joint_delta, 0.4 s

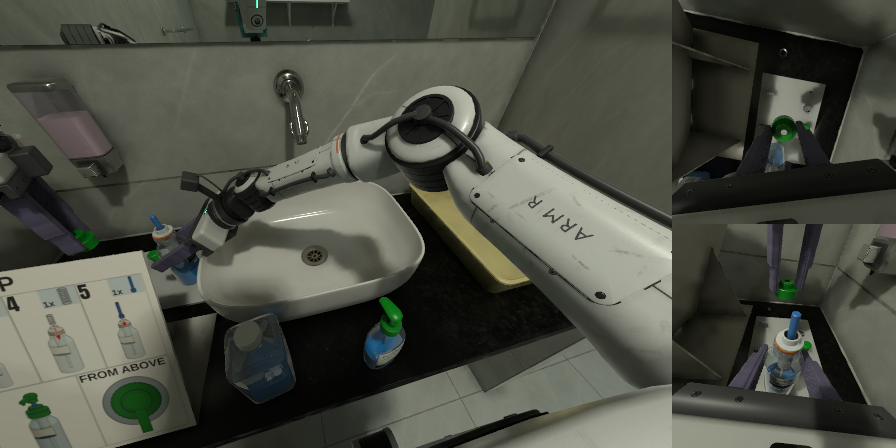R joints 103 -8 -131 61 19 24 -88, 548 243 94, 11 84 -54, 99 -13 0, 59. L joints 116 45 -113 68 -72 93 -52, 551 363 168, 0 0 -100, 95 31 0, 45. Torso joints 241. Base. Camera 151 -22 460, 72 -19 -67, -26 -97 0

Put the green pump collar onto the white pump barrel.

R500499499498500502502490 L549460457511552499989490 B500500500
